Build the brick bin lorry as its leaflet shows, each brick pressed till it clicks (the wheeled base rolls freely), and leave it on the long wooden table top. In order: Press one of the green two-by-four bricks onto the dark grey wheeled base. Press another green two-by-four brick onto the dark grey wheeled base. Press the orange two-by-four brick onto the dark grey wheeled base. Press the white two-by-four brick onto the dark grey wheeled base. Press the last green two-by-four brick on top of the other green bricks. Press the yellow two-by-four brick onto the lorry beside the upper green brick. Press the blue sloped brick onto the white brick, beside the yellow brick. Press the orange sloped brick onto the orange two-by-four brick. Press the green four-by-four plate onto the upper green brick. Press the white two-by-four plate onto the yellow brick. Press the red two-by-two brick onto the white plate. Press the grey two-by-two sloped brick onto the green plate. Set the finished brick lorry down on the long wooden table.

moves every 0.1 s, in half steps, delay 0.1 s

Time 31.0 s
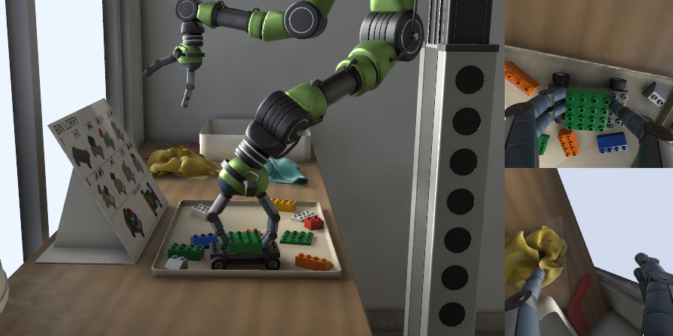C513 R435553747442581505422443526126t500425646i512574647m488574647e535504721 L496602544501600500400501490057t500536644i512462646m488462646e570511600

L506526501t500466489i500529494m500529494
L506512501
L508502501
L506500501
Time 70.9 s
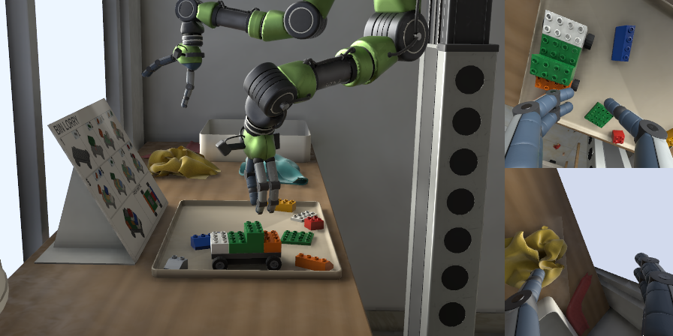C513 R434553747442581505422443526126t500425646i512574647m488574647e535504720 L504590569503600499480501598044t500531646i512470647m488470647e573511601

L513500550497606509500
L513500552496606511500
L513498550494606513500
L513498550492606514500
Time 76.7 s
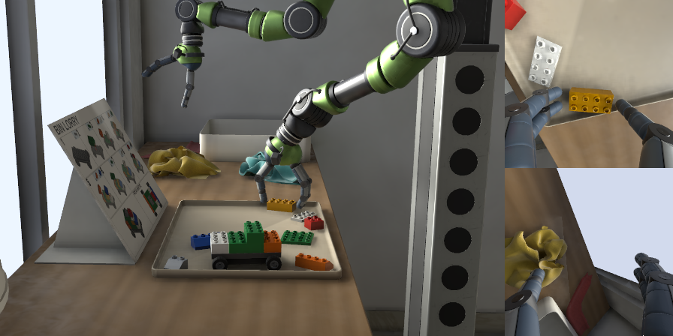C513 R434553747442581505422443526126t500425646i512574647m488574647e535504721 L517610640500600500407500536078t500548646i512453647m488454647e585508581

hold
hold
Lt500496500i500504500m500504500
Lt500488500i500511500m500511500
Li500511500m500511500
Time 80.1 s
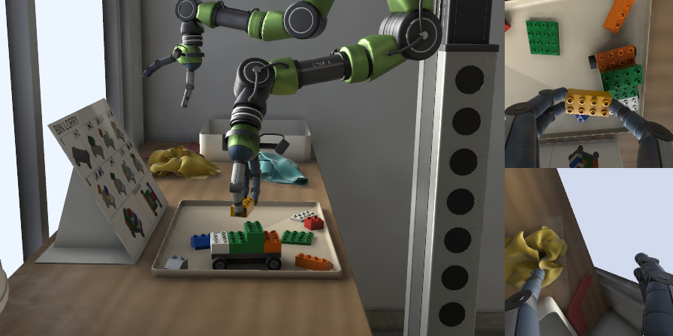C513 R434553747442581505422443526126t500425646i512574647m488574647e535504721 L494589558499600503488502401057t500536644i512462647m488462647e574511600

L485530440498462498500
L495530470500480498500
hold
hold
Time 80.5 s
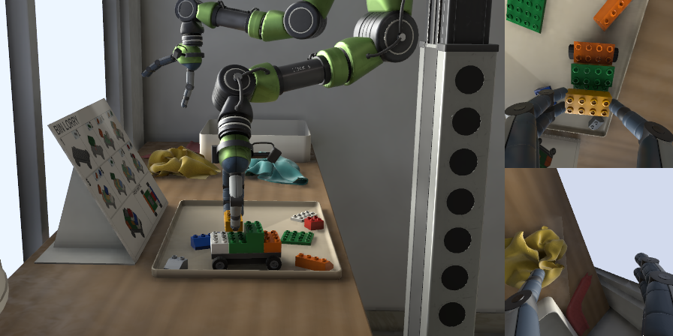C513 R434553747442581505422443526126t500425646i512574647m488574647e535504720 L492593548500600502509502400057t500536644i512462647m488462647e566511597

hold
L500500500498500500500
hold
hold
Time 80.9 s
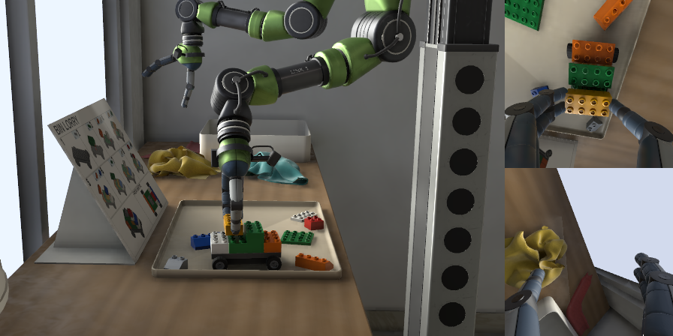C513 R434553747442581505422443526126t500425646i512574647m488574647e535504720 L492594548500600502510502401057t500536644i512462647m488462647e566511597

hold
L510504500
L516510499
L518512499
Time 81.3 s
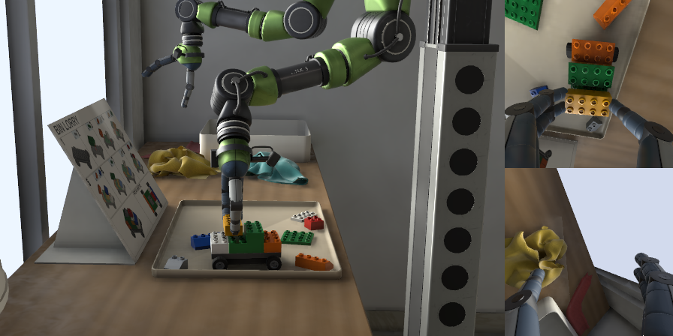C513 R434553747442581505422443526126t500425646i512574647m488574647e535504720 L492595548500600501510501400057t500536644i512462647m488462647e566511597

L512512500
L506510499
L502510500
hold
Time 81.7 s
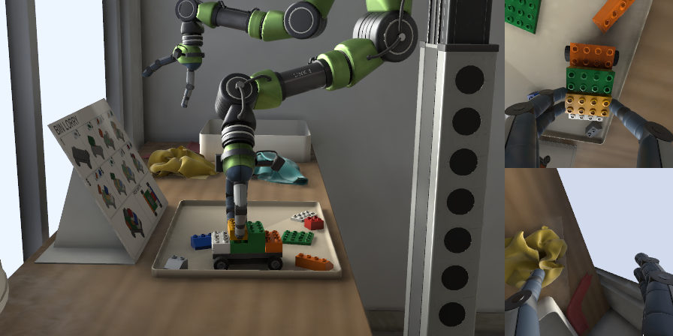C513 R434553747442581505422443526126t500425646i512574647m488574647e535504720 L494597548500600502510502401057t500536644i512462647m488462647e566511597

L502506500
Lt500467489
hold
hold
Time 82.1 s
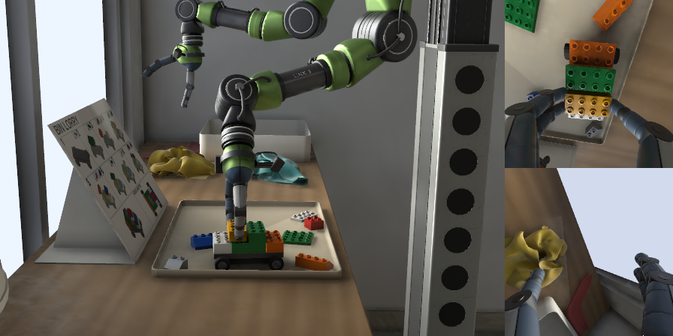C513 R434553747442581505422443526126t500425646i512574647m488574647e535504720 L493597547500600502510502400057t500536644i512462646m488462647e566511597

hold
hold
L502498500
L504494499
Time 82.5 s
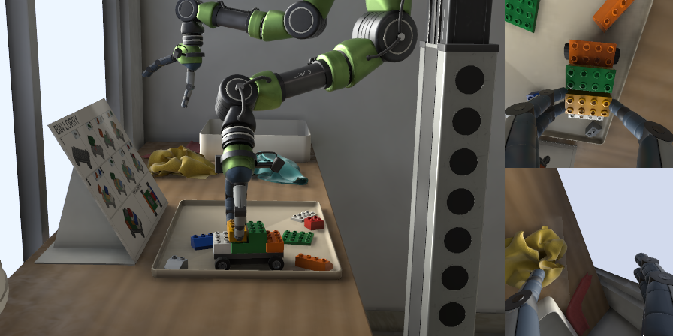C513 R434553747442581505422443526126t500425646i512574647m488574647e535504721 L493597547500600502510502401057t500536644i512462646m488462647e566511597

L504492499500502500500
L506492501
L506494501
L509498503
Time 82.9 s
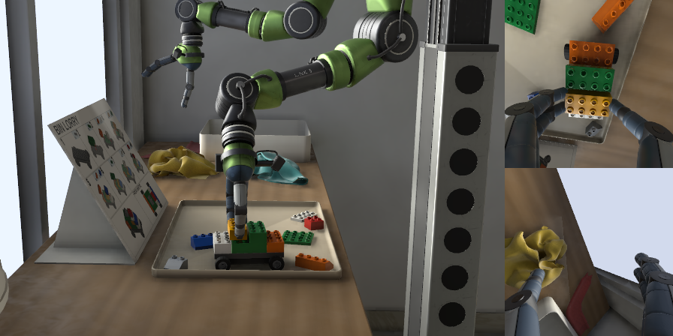C513 R434553747442581505422443526126t500425646i512574647m488574647e535504720 L494596547500600502509502400057t500536644i512462646m488462647e567511597

L506502501
L506506501
L504508499
L504508499
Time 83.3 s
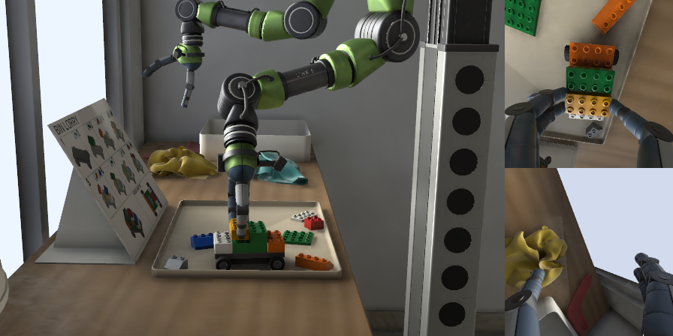C513 R434553747442581505422443526126t500425646i512574647m488574647e535504720 L495596548500600502509502400057t500536644i512462646m488462647e568511598

L502508500
hold
L502508500
hold
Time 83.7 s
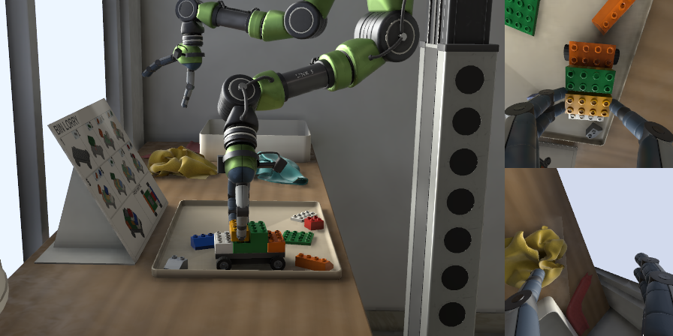C513 R435553747442581505422443526126t500425646i512574647m488574647e535504720 L494597548500600502509502400057t500536644i512462646m488462647e567511597

hold
L504508501
hold
hold
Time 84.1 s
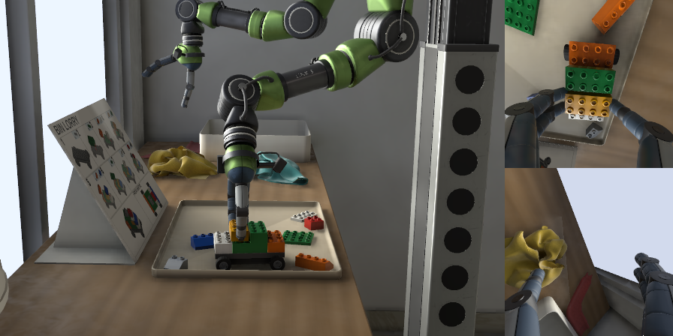C513 R434553747442581505422443526126t500425646i512574647m488574647e535504721 L494597548499600502509502400057t500536644i512462646m488462647e567511597

L504500501
L504496501
L504494499
L504494499
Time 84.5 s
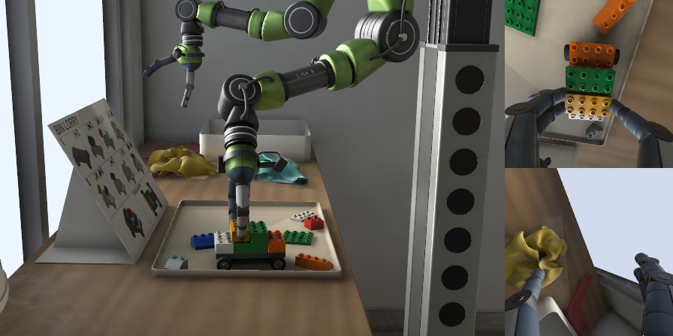C513 R434553747442581505422443526126t500425646i512574647m488574647e535504721 L495597548500600502509502400057t500536644i512462646m488462647e568511598

hold
L506498501
L506502501
L504506501
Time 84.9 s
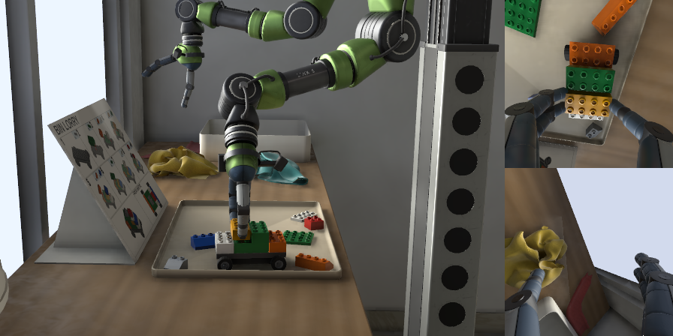C513 R434553747442581505422443526126t500425646i512574647m488574647e535504720 L495596548500600502509502400057t500536644i512462646m488462647e568511598

L502508500
L502508500
L502508500
L504510499
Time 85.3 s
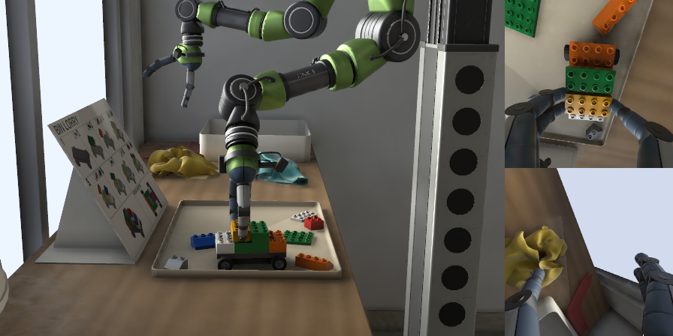C513 R434553747442581505422443526126t500425646i512574647m488574647e535504720 L495597548500600502509502400057t500536644i512462646m488462647e568511598

hold
hold
hold
hold
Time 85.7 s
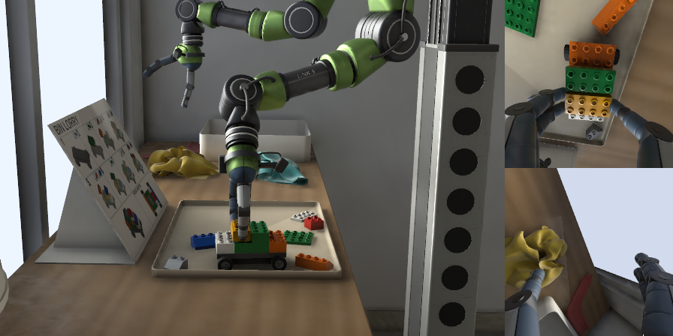C513 R434553747442581505422443526126t500425646i512574647m488574647e535504721 L495597548499600502509502400057t500536644i512462646m488462647e568511598

L504504499
L504498501
L504496501
L506496501
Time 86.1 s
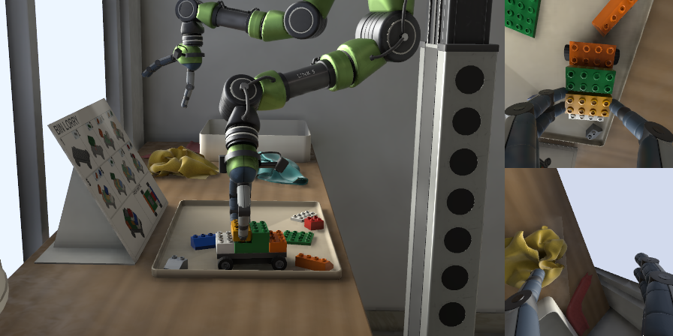C513 R434553747442581505422443526126t500425646i512574647m488574647e535504721 L495597548500600502509502400057t500536644i512462646m488462647e568511598

hold
L506498499
L504502499
L504506499
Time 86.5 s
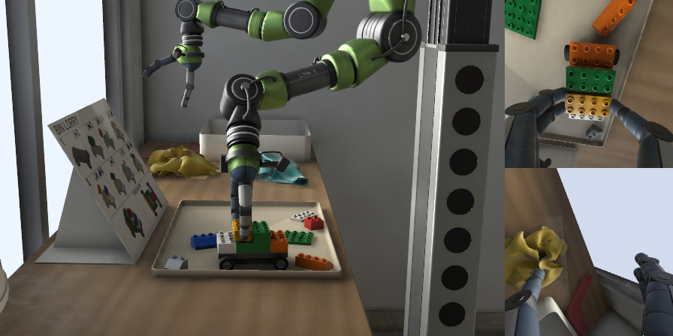C513 R434553747442581505422443526126t500425646i512574647m488574647e535504720 L496596548500600502509502400057t500536644i512462646m488462647e569511598

L502508500
L502508500
L504510499
L504512501
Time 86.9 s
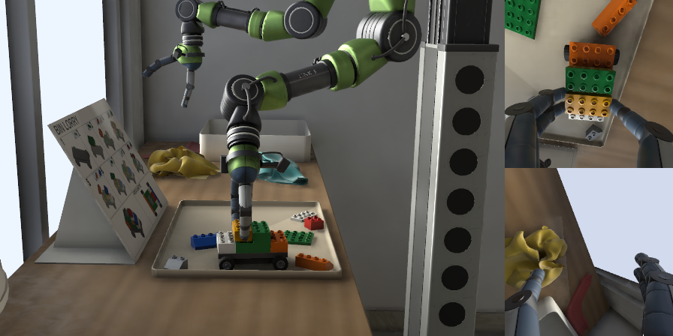C513 R434553747442581505422443526126t500425646i512574647m488574647e535504720 L496597548499600502509502400057t500536644i512462646m488462647e568511598

hold
hold
L504512499
hold
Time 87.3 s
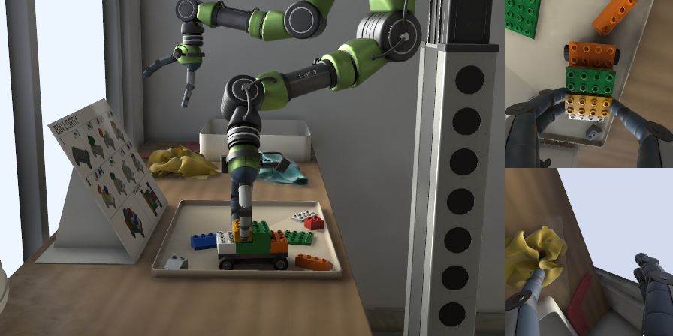C513 R435553747442581505422443526126t500425646i512574647m488574647e535504721 L496597548499600501509502400057t500536644i512462646m488462646e568511598

hold
hold
hold
L504506501
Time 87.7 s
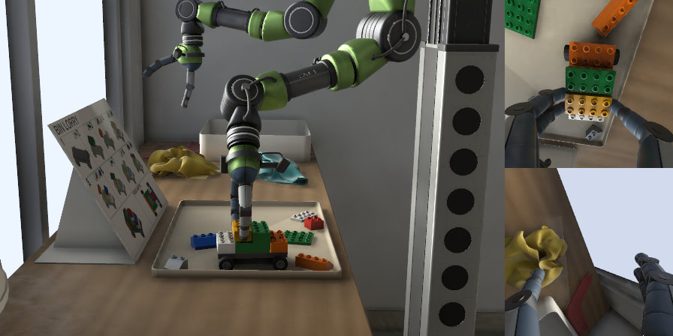C513 R434553747442581505422443526126t500425646i512574647m488574647e535504721 L496597548499600502509502400057t500536644i512462646m488462646e568511598

L504500501t500467490m500530491
L506498501
hold
hold
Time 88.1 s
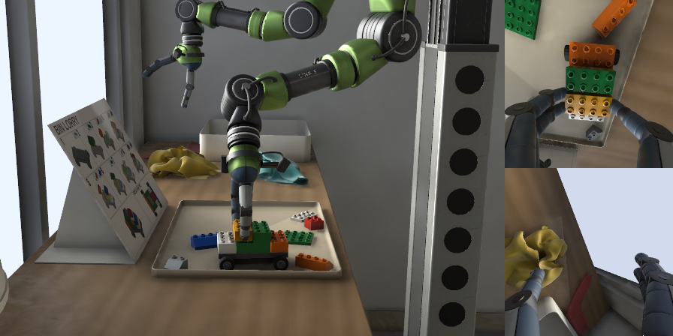C513 R434553747442581505422443526126t500425646i512574647m488574647e535504721 L496597548500600502509502400057t500536644i512462646m488462646e569511598

L506500499
L504502499
L504506499
L502508500
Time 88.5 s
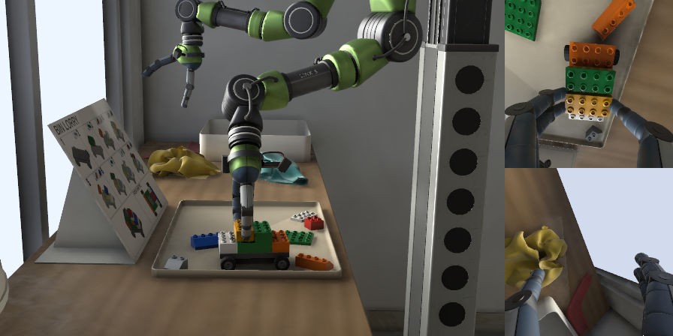C513 R434553747442581505422443526126t500425646i512574647m488574647e535504720 L497597548500600501509502400057t500536644i512462646m488462646e569511598

L502510500
L504512499
L504514501
hold
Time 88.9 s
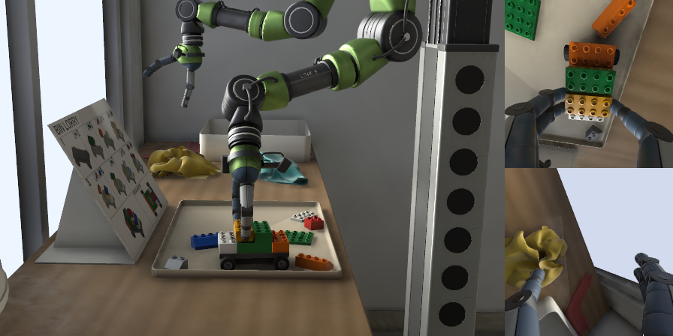C513 R435553747442581505422443526126t500425646i512574647m488574647e535504721 L496597548499600501509501400057t500536644i512462646m488462646e569511598

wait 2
L504512499t500483497i500515498m500516498
L504510499t500501500i500501500m500500501
Lt500501500i500499500m500499500
L504508499t500502500i500498500m500498500
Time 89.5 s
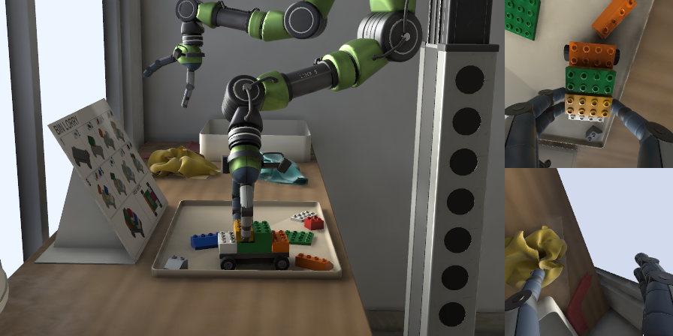C513 R434553747442581505422443526126t500425646i512574647m488574647e535504721 L497598548500600502509502400061t500539644i512461646m488461647e569511598

L498502498t500503500i500497500m500497500
L496498499t500505500i500496500m500496500
L496498501t500505501i500496500m500496500
Lt500503501i500498500m500498500
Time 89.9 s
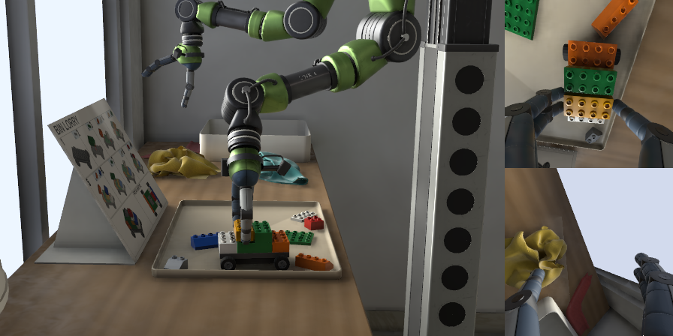C513 R434553747442581505422443526126t500425646i512574647m488574647e535504720 L496598548500600502509502400069t500543645i512457646m488457646e568511598

hold
hold
L500496498
L500492498
L500490498
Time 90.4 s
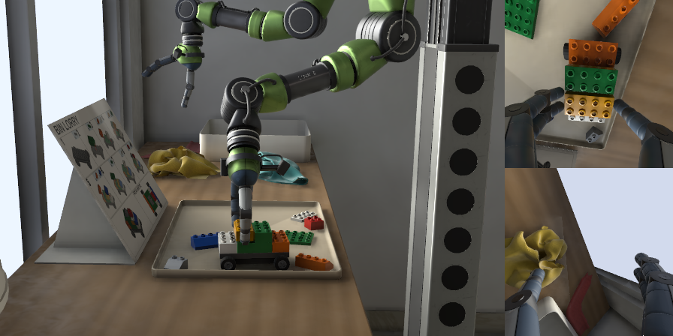C513 R434553747442581505422443526126t500425646i512574647m488574647e535504720 L496598548500600502509502400071t500544645i512457646m488457646e568511598

L500490500
hold
hold
hold
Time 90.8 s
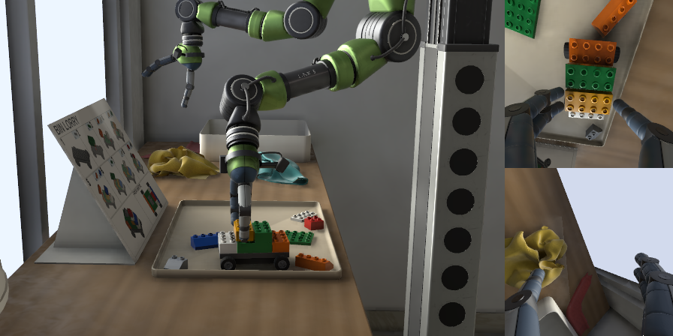C513 R434553747442581505422443526126t500425646i512574647m488574647e535504720 L495597548500600502509502400071t500544645i512457646m488457646e568511598

hold
Lt500492500i500509500m500509500
Lt500488500i500512500m500512500
Lt500488500i500512500m500512500
Lt500494499i500504500m500504500
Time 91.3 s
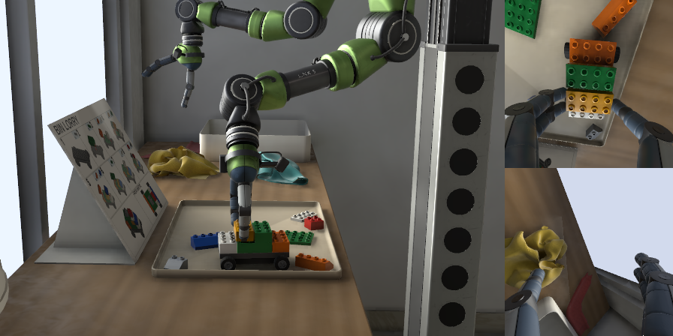C513 R434553747442581505422443526126t500425646i512574647m488574647e535504720 L495597548500600502509502400060t500539646i512462647m488463647e568511598

Lt500483496i500512498m500511498
Lt500473492i500519496m500519496
Lt500473492i500521495m500521495
L502496500t500472493i500524495m500524495
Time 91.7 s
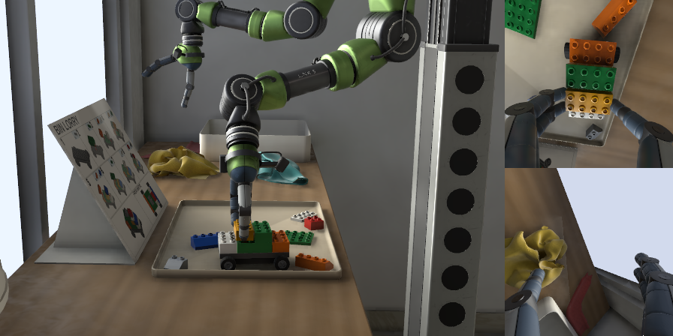C513 R434553747442581505422443526126t500425646i512574647m488574647e535504720 L495597548500600502509502400058t500536645i512462647m488462647e568511598

L502494500t500473493
L502490500
hold
hold
